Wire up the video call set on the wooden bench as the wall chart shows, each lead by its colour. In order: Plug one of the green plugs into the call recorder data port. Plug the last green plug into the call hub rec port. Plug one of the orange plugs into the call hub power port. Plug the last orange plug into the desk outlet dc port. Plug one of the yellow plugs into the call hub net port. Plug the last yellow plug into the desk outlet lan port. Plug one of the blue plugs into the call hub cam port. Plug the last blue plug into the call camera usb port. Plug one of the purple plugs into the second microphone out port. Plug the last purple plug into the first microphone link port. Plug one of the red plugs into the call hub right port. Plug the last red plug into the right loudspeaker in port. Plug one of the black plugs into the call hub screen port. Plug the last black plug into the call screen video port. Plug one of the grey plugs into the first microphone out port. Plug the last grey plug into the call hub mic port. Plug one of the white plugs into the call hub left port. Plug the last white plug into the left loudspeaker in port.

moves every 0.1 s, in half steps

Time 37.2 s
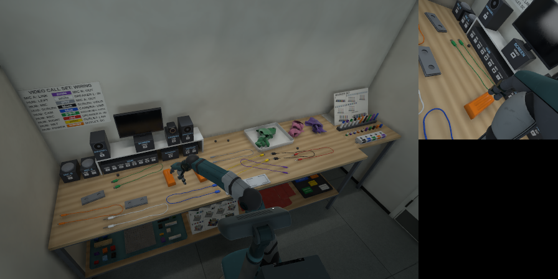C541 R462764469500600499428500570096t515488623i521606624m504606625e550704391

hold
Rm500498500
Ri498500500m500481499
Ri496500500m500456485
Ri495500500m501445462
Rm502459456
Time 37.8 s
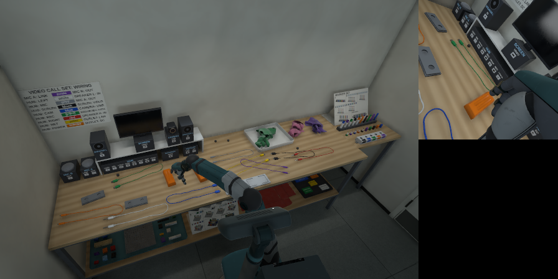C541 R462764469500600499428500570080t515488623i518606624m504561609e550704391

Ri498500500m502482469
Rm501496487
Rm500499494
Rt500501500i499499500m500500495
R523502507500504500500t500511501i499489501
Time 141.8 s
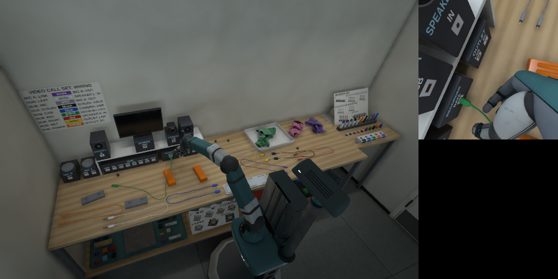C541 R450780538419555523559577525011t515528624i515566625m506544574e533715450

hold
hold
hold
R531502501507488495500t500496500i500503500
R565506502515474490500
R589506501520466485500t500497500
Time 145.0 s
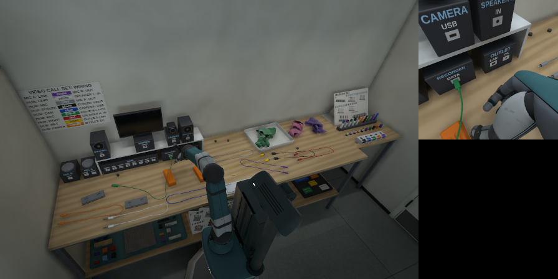C541 R452785522437577501547538580016t515525624i515568625m506544574e507702422

B568500499
B571500498
B573500498
B574500498
B576500498
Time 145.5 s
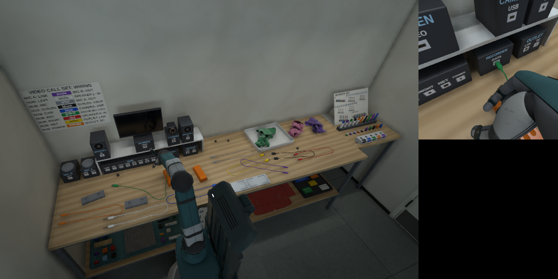C541 R416785510437577501548538579016t515525624i515568625m506544574e471702410

B575500498
B576500498
B575500498
B575500498
B573500498
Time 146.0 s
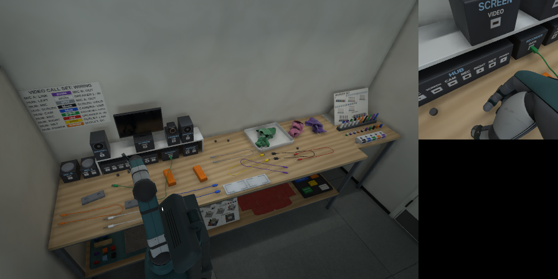C541 R383786499437578501548538579016t515525624i515568625m506544574e434702397

B572500498
B569500498
B566500499
B563500499
B560500499
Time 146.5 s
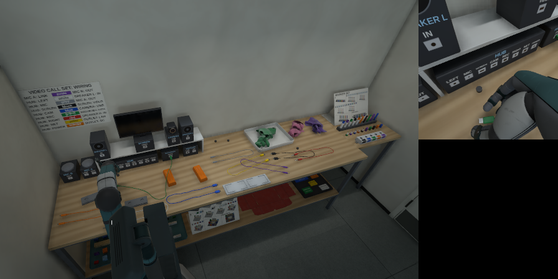C541 R345785487437577502549538579016t515525624i515568625m506544574e399702386

B557500498
B552500498
B547500499
B542500499
B538500499
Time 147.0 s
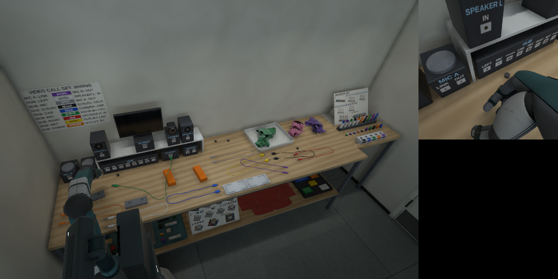C541 R320785479437577502549538579016t515525624i515568625m506544574e374702378

B533500499
B527500500
B521500500
B515500500
B510500500
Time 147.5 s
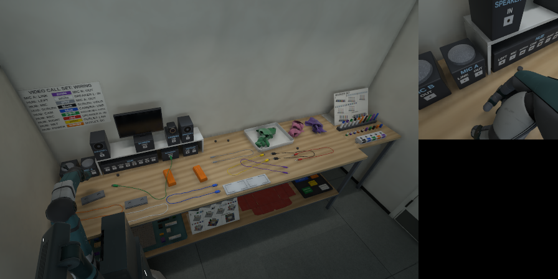C541 R308785475437577502549538578016t515525624i515568625m506544574e361702374

B504500499
B501500491
B500500477
R500500500 B500500460
R500500500 B499500445
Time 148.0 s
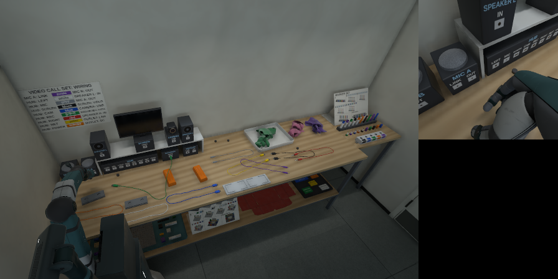C541 R315785480437578506554538575016t515525624i515568625m506544574e361702375

R504500501 B500500435
B500500431
B500500432
B500500437
B500500447
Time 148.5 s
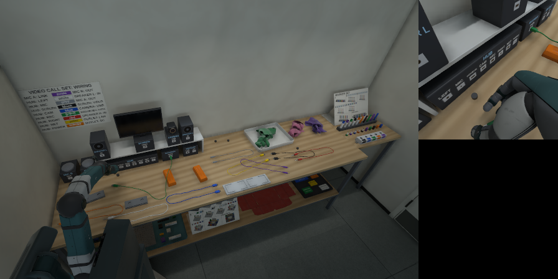C541 R346786492440578520569538562016t515525624i515568625m506544574e369702381

B500500461
R500498500 B500500477
R498498500
hold
hold
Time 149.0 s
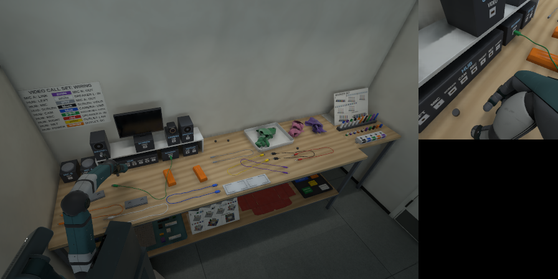C541 R360785496442577526575538554016t515525624i515568625m506544574e371702382

R500500500
hold
hold
hold
R498504498501486492500
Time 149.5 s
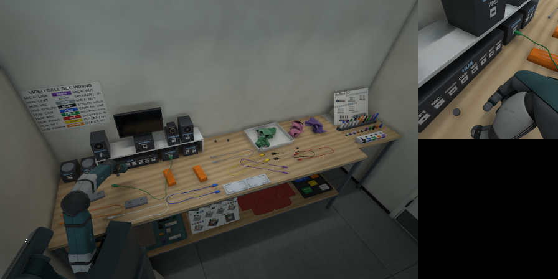C541 R360785496442578525575537555016t515525624i515568625m506544574e371702382

R496508499503472481500
R494514499506460475500
R493516497506452471500
R491518495505450467500
R491518495507450467500
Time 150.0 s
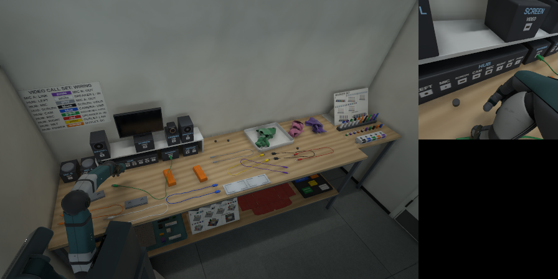C541 R359790494457590508553517583016t515525624i515568625m506544574e371702383

R489518496507450467500
R489518496507450467500
R489524494507450467500
R489530494507454469500
R491536495505470479500
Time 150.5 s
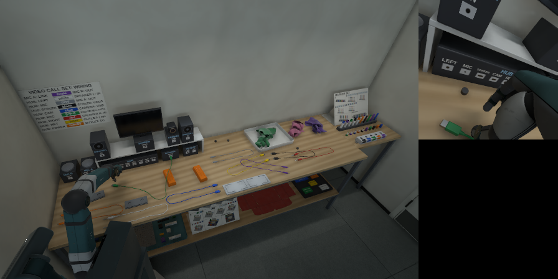C541 R357797493484599502515501599016t515525624i515568625m506544574e370703385

R496538499502486490500
R498526498
hold
hold
R500500500500500500500
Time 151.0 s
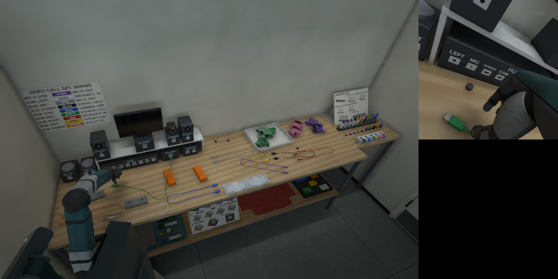C541 R357801492486599502512500599016t515525624i515568625m506544574e370704387

R498502500
R488518502500498500500
R478534501500496500500
R474544502500494500500
R478542499
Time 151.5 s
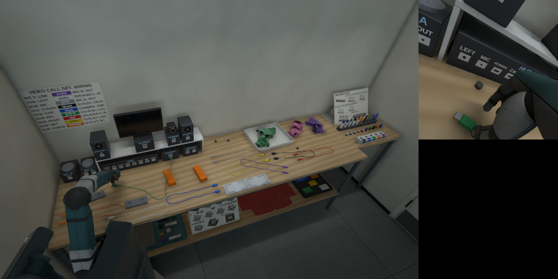C541 R353808493486599501509500600016t515525624i515568625m506544574e368706391

R486536498500498500500
R492530499500498500500
R496526501
R498522500
R498514500
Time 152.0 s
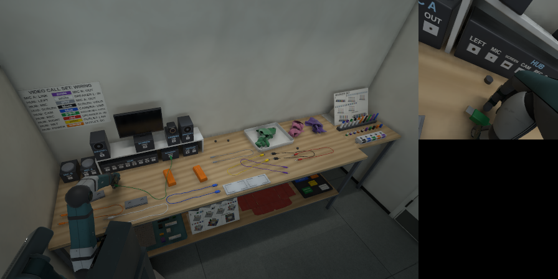C541 R351815493486599501508500600016t515525624i515568625m506544574e367708395

hold
hold
hold
Rt500505500i500496500
R500498500
Rt500505500i500496500
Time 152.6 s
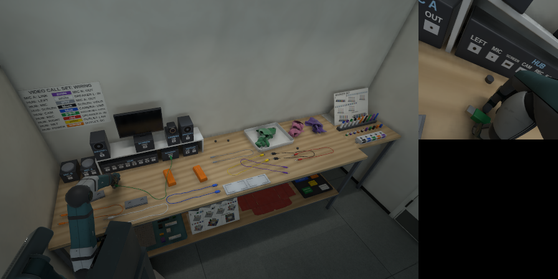C541 R351816493486599501508500600011t515529624i516565625m506544574e367708395

Rt500504500i500495500
Rt500504500
Rt500504500i500495500
Rt500504500i501495500
Rt500499500i500497500
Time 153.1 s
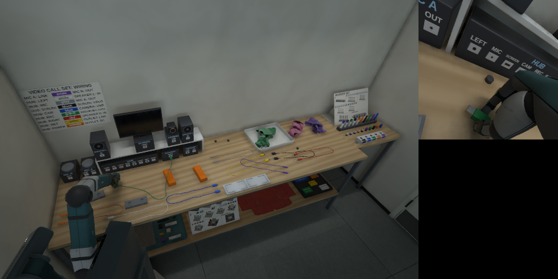C541 R351816493486599501508500600004t515533625i516560626m506544574e367708395

Rt500505498i501495498
Rt501511496i502489496m500500497
Rt501517494i502486494
Rt501515495m500500497
Ri502486495m500500497
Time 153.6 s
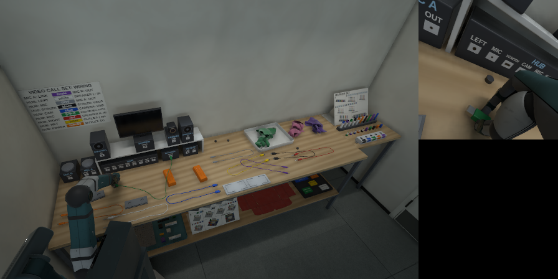C541 R351816493486599501508500600002t515534624i516559625m506544571e367708395

Rm500500497
Rm500500497
hold
Rt502515495m500500497
hold
hold
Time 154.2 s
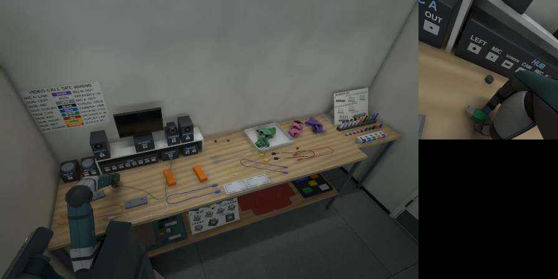C541 R351816493486599501508500600002t515534624i516559625m507544566e367708395

R500478500m500500497
R500458500
R500450500
R500458500
R500476500
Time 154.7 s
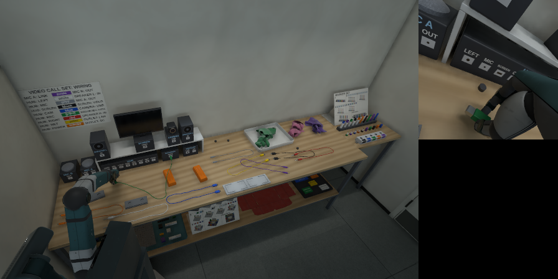C541 R351806493486599501508500600002t515534624i516559625m507544563e368706391

R500490500
hold
R500500500
R504500501500502502500
R528504510503516508500
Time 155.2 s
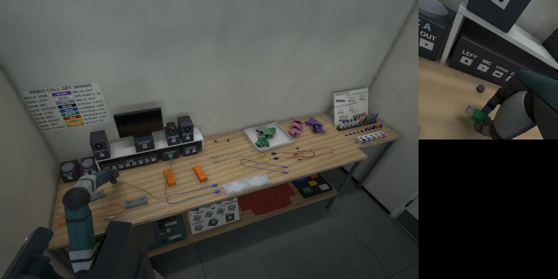C541 R352806493485599502509500600002t515534624i516559625m507544563e368705390

R554508520506530515500
R573508525507538519500
R579510528510542523500
R581510530512544523500
R583512530512542525500
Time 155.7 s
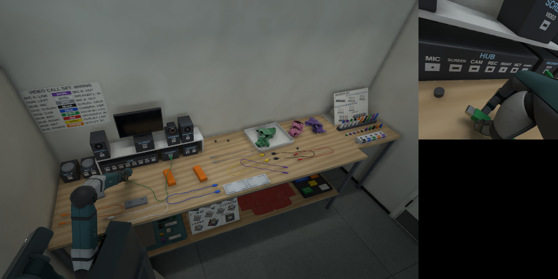C541 R370808501469594518545498589002t515534624i516559625m507544563e373707394

R585510528512542525500
R583510528513540522500
R568514524511532519500
R547518519508522513500
R524520514505512507500
